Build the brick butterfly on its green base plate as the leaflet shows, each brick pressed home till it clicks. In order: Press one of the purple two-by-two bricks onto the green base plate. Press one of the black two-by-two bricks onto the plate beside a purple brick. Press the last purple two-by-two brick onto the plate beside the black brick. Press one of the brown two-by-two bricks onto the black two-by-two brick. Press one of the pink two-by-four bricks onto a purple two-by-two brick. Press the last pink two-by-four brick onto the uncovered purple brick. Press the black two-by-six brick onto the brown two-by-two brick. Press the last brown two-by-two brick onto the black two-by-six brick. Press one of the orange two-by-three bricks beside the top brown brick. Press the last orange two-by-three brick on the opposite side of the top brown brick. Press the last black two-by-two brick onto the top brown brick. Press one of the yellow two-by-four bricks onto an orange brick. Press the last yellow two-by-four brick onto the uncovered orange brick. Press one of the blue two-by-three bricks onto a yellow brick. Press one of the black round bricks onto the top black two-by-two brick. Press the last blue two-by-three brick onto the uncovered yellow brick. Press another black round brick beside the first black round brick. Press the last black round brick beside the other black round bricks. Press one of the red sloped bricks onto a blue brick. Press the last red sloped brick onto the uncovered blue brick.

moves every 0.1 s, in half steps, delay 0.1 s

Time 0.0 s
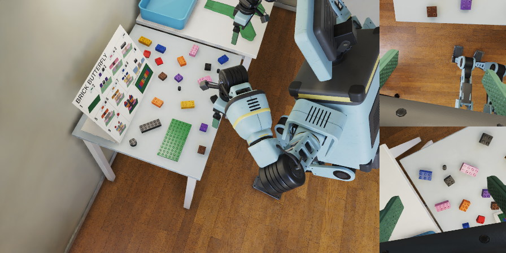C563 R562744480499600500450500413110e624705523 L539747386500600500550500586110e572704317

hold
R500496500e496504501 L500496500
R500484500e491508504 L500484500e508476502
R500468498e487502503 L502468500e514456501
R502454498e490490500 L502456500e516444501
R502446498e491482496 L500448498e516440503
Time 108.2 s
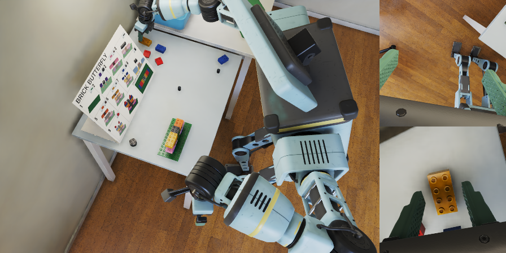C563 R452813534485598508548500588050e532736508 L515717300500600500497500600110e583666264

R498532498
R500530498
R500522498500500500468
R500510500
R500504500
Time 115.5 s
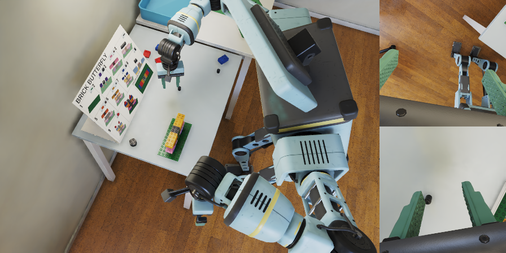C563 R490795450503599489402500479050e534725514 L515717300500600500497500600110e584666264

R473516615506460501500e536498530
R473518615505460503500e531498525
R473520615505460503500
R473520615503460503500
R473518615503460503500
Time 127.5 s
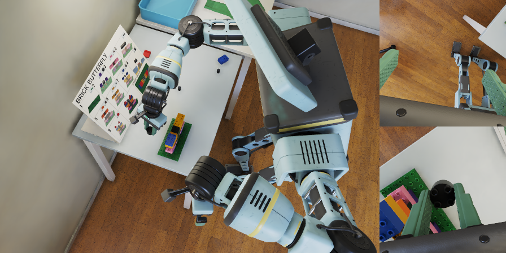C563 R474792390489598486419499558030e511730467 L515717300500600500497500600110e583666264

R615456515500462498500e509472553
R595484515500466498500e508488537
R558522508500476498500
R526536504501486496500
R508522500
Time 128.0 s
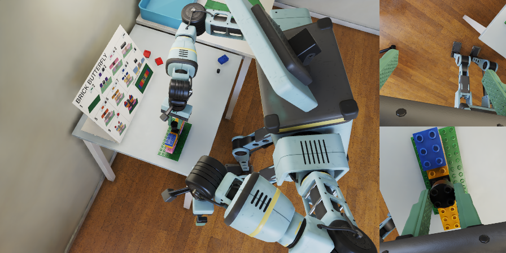C563 R497788394494598484406499533030e513726478 L515717300500600500497500600110e583666264

hold
hold
hold
R500506500
R500512500
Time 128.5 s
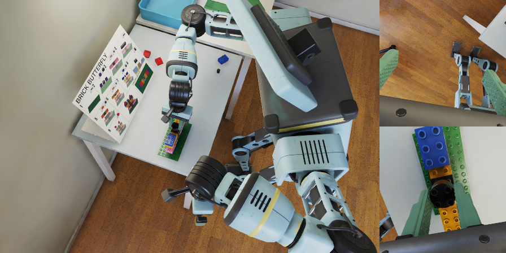C563 R498790394495599484405500532030e513727478 L515717300500600500497500600110e583666264

R500512500
R500510500
R500510500
R500510500
R500510500
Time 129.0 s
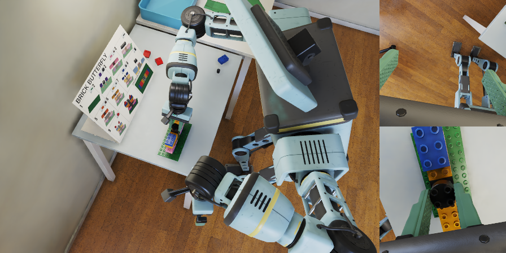C563 R497793394495599484405500532030e513729478 L515717300500600500497500600110e583666264

R500514502
R502518502
R502520502
R502520502
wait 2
R502512502
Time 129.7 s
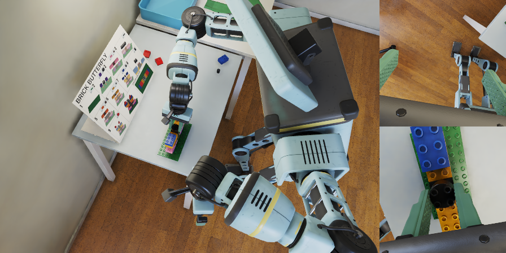C563 R497794394494598483405500532030e514730478 L515717300500600500497500600110e583666264

R502504500
hold
R502502500500500500517
hold
hold
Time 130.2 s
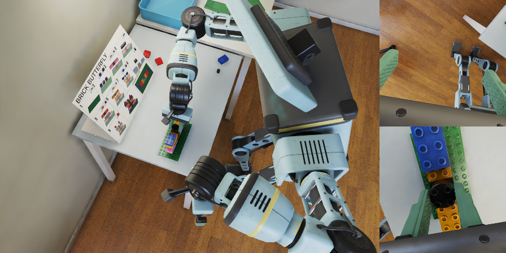C563 R498794394494598483405500532038e514730478 L515717300500600500497500600110e583666264

hold
R500496502
R501478504
R503458515
R514462550
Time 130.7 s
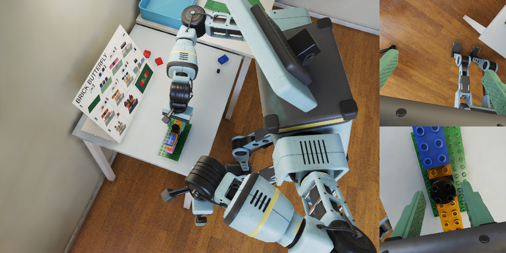C563 R498791395494598483405500532047e514729479 L515717300500600500497500600110e583666264

R526478588500500498503
R532492607500502498500
R535500610502506498500e554488598
R538514607507518497500e557490588
R539522605509530496500
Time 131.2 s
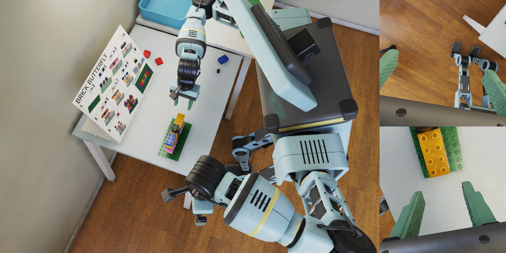C563 R505787420494599485407500535050e523725500 L515717300500600500497500600110e583666264

R539532605510536494500
R539536603510538494500
R537542602510536494500
R538542600510536492500
R535538602510536492500e575496551
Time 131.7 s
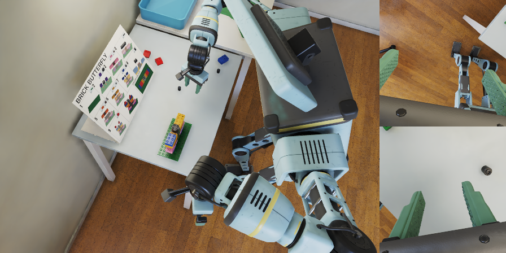C563 R516797448496600495424500564050e542727520 L515717300500600500497500600110e584666264

R535534604508534493500e584492549
R541528601505522495500e594490547
R552522597503510497500e607484546
R562518593
R569516589
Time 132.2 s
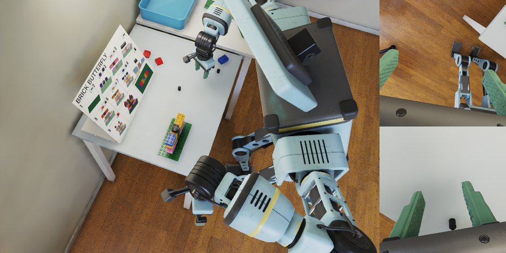C563 R528805475500600500439500579050e567725534 L515717300500600500497500600110e584666264

R572516585
R572516583
R574516582
R573516577e604466492
R556518561e576478490
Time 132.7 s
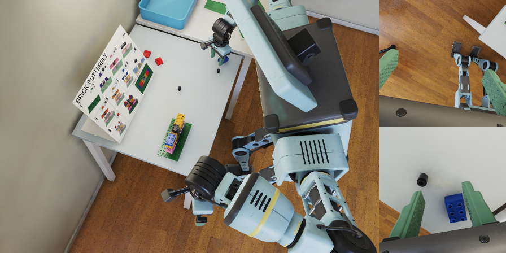C563 R548809498500600500439500579050e599716538 L515717300500600500497500600110e583666264

R538518541e545488491
R518512520
R505504505
hold
hold
R500508500
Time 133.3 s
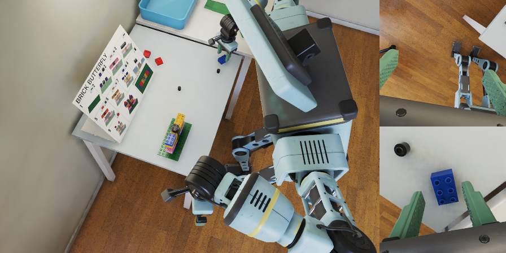C563 R555812506500600500439500579050e610713536 L515717300500600500497500600110e583666264

R498518502
R498526502
R498530502
R500528500
R500522500500498500468
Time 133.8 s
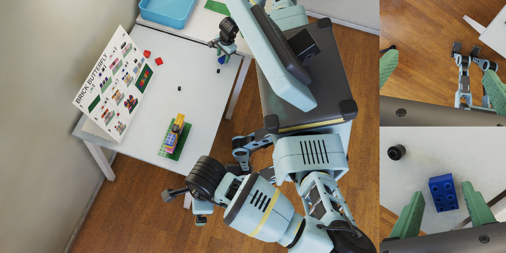C563 R554817506500600500439500579050e606714537 L515717300500600500497500600110e583666264

R502512500
hold
hold
R498496500
R497474495
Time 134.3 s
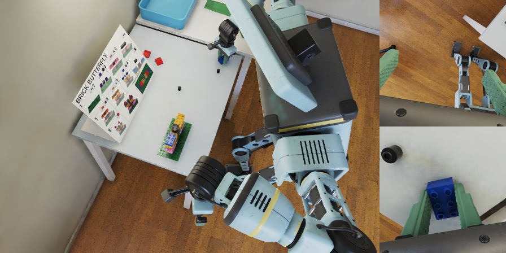C563 R555820506500600500438500579031e604715537 L515717300500600500497500600110e583666264

R491452486
R477446454500494500500
R460450422500486500500
R449456407500484500500
R446460402500484500500
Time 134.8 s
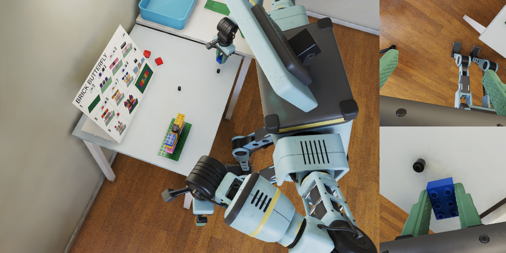C563 R550809497500600500434500575031e602715538 L515717300500600500497500600110e583666264

R448464401500484500500
R448466401500484500500
R448468401498484500500e371522474
R446468400498484500500
R446470402500484500500
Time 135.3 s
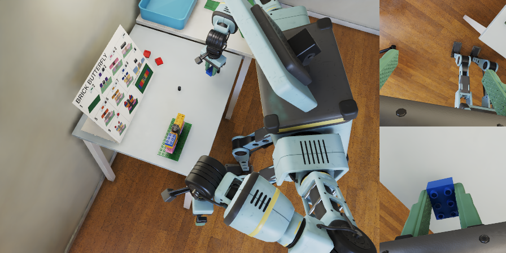C563 R535799470500600500424500565031e571724535 L515717300500600499497501600110e583666264

R448472401500484500500
R446472398500484500500
R446472398500484500500e391496419
R446474398500482502500e404492416
R446476398498482502500e417492410
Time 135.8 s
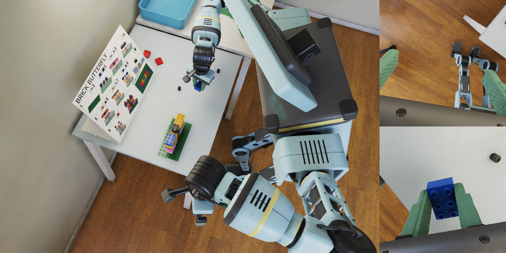C563 R521791442501600501415500552031e537725516 L515717300500600499497501600110e583666264

R446478398498484500500
R446480400500484500500
R446484398500484502500
R449492403500484502500
R465516435500488500500
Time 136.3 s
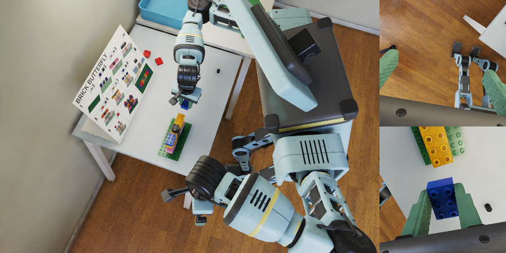C563 R506785415500600500407500538031e517724490 L515717300500600499497501600110e583665264

R484538470498492500500
R495530493
R498510500500500502500
R500500500
hold
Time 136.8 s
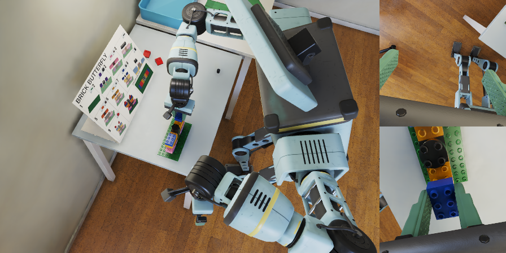C563 R501790405500600500405500532031e514727481 L515717300500600500497500600110e583665264

R500502500
R500506502
R500512502
R500512502
R500512500
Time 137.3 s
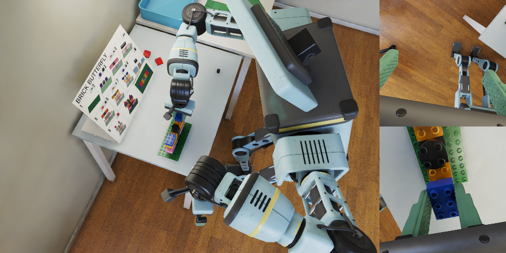C563 R501791405500600500405500532031e514728481 L515717300500600500497500600110e583665264

R502510500
R502510500e498498500
R500512500
R500516500
R500522502
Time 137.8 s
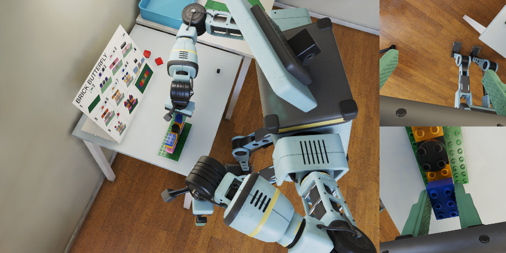C563 R501794405500600500405500532031e514728480 L515717300500600500497500600110e583666264

R501528504500500498500
R501524504
hold
hold
R502514502500500500500
R500506500
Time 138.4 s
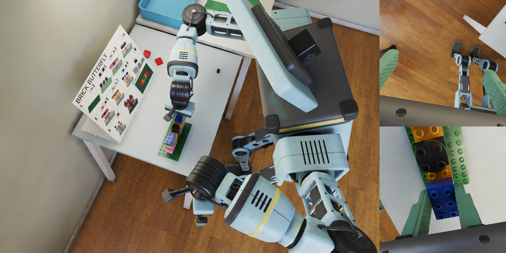C563 R501794405500600500405500532031e514729480 L515717300500600500497500600110e583666264

R500504500
R500504500500500500516
hold
R500502500
hold
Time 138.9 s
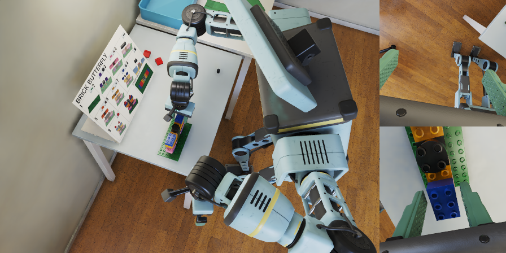C563 R501795405500600500405500532047e514729481 L515717300500600500497500600110e583666264

R500494500
R502474502
R503456513
R516460549
R528474586498498500487
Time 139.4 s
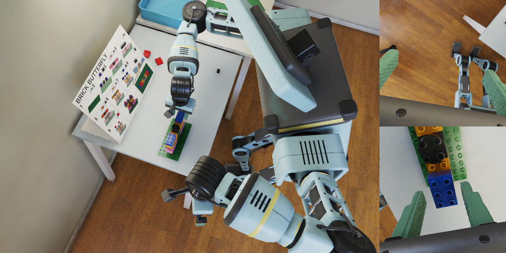C563 R502788408500600500405500532047e514726482 L515717299500600500497500600110e584666264

R537484602496492501500
R541490603494488501500e566486609
R546496600494486501500
R549504597494486501500
R547526594494486501500
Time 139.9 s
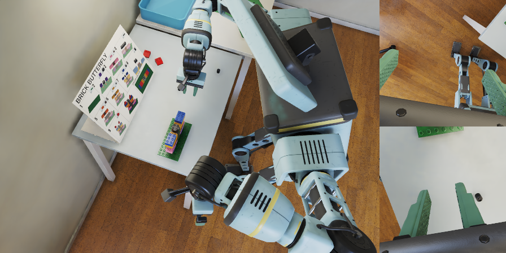C563 R513785435498600495403500523034e530723509 L515717300500600500497500600110e584666264

R539542592492486500500
R537550592492486500500
R538552590494486501500
R544552587494486501500
R551548585492486500500
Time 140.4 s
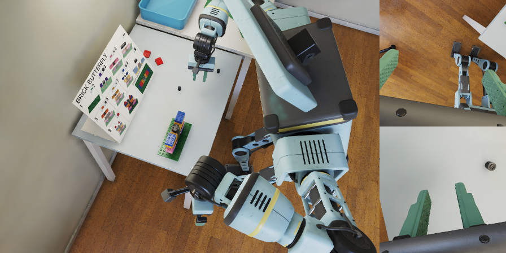C563 R524797460499599488400500510034e559725531 L515717300500600500497500600110e583666264

R560542583494488501500
R567538580496490501500
R573532577496494499500
R574528571
R562526554e576478500
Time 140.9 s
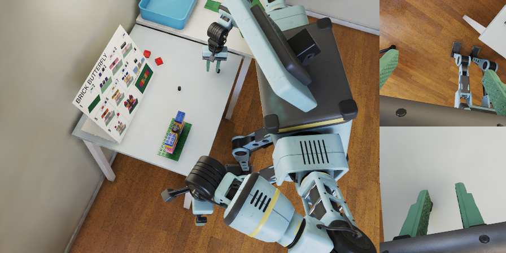C563 R542808482500598482400500501034e590719538 L515717300500600500497500600110e584666264

R541522536
R519512518
hold
hold
hold
hold
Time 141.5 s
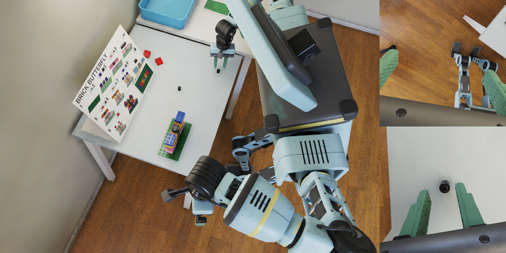C563 R550812489500598482400500501034e601716538 L515717300500600500497500600110e583666264

R498510500
R498518500
R500526502
R500530502
R500528500
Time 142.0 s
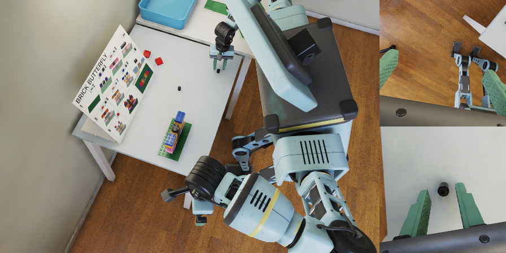C563 R549816489500598482400500501034e599717538 L515717300500600500497500600110e583665264

R500522500500498500467
R500512500
hold
hold
R500496498
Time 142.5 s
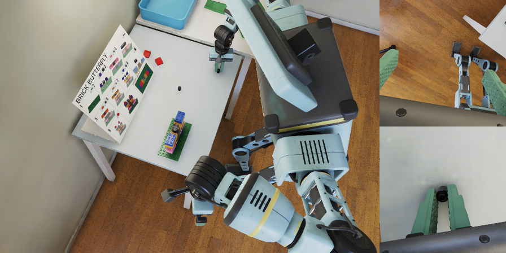C563 R549820489500598482400500500015e595718538 L515717300500600500497500600110e583665264

R497474493
R489448483500502500500
R471438453500506500500
R454442420500508500500
R443450404500508500500
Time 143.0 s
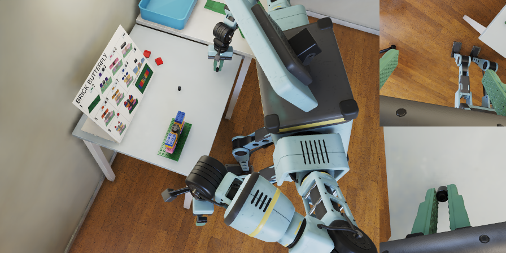C563 R545809482499598482400500504015e596717538 L515717300500600500497500600110e583665264

R442454401500510500500
R442456399500510500500
R442458399500510500500e370518466
R442460399500510500500e367508451
R442460399500510500500e374504440
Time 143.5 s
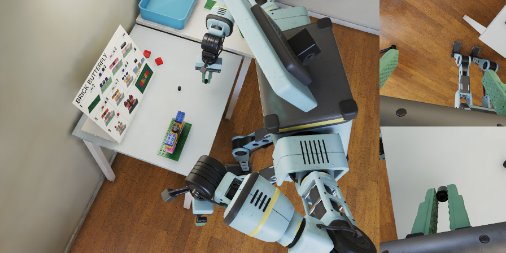C563 R529797454498599483401500512015e565725533 L515717300500600499497501600110e583666264

R443462397500510502500e382502431
R441464397500510502500e390500423
R441464397500510500500e399494417
R441466397500510500500
R441468397500510502500
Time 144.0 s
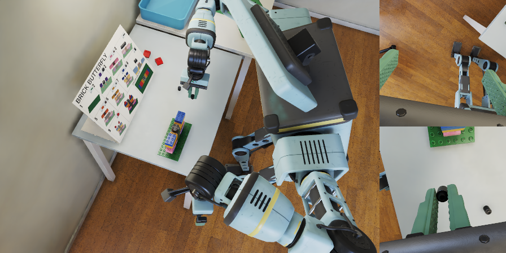C563 R513786426496599484402500522015e533725513 L515717300500600499497501600110e583666264

R441470397500510502500
R441474397498510500500
R444484402498510500500e452490401
R462512430500508502500
R479534465
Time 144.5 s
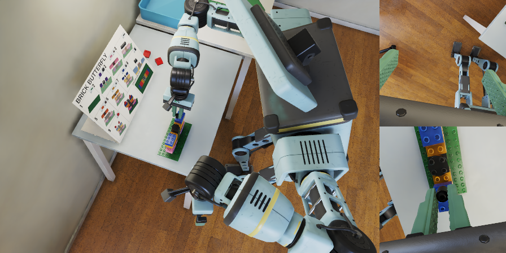C563 R498780399495599484405501531015e515723486 L515717300500600499497501600110e583666264

R492530488
hold
hold
hold
R500506502
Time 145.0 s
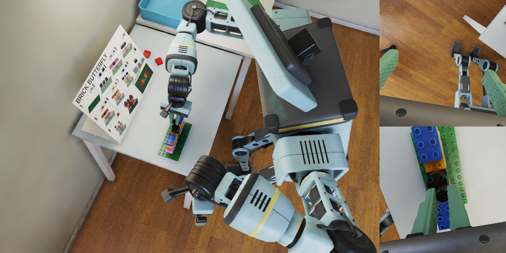C563 R496785396494598484405500532015e514725481 L515717300500600500497500600110e583666264

R500512502
R500514502
R500512502
R500510500
R500508500
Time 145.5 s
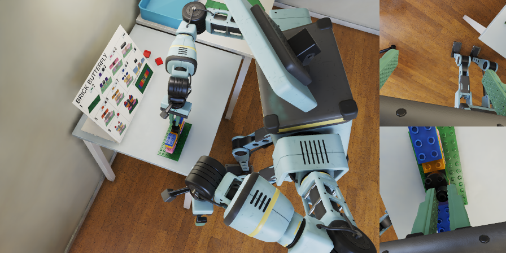C563 R496788397494598484405500532015e514726481 L515717300500600500497500600110e583666264

R500508500
R502512502
R502516502500500498500
R502518502
hold
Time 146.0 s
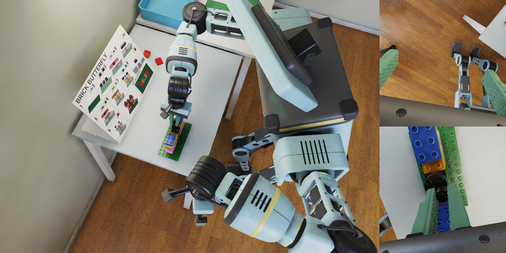C563 R496788397494598483405500532015e514727481 L515717300500600500497500600110e583666264

hold
R502506502
R502494500
R500490500
hold
R500500500
